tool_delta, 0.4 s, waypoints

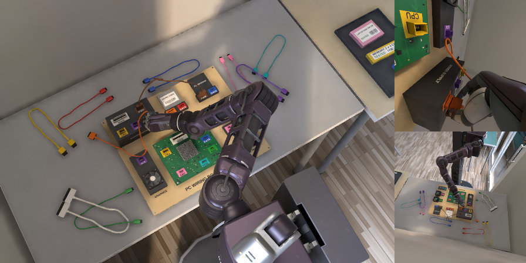R -110 1487 700, -47 52 71, -85 -4 -53, 11, tips 12 23 104, 13 55 105, 6 38 53, -8 36 47, -18 35 43. Base. Camera 1583, 3 92 40, 100 -3 0

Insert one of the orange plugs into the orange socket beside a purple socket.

R506499506501500501489t503517495i502483494r500500500l500500500 B500500500
